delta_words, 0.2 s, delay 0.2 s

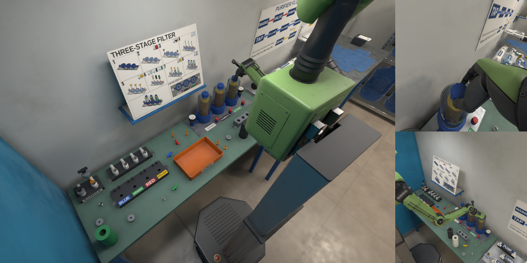R 280 794 1142, -33 93 18, 48 0 88, 19, tips 15 24 124, 15 73 125, 6 44 66, -10 41 58. Base. Camera 1010, 3 77 64, 100 -3 0

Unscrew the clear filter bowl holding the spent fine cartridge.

R down 1 away 2 tipnear 5 ccw 14 tipright 14 close 15t505539483i507456480m500500497r500500498 B500500500
